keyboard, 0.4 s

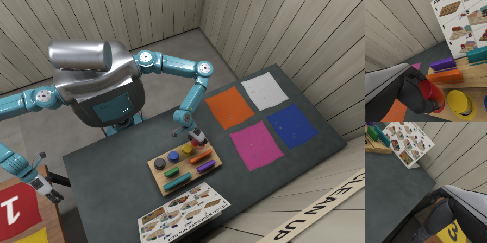R -552 1041 110, 1 100 0, 62 -1 -78, 96, tips 15 -12 123, 21 106 124, 4 106 125. L 134 1074 370, 0 100 0, -91 0 42, 43, tips 16 -17 124, 21 -75 125, 4 -75 125. Base. Camera 2016, 5 91 42, 100 -6 0

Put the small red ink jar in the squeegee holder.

L> d27 f4 w14 q13 x15
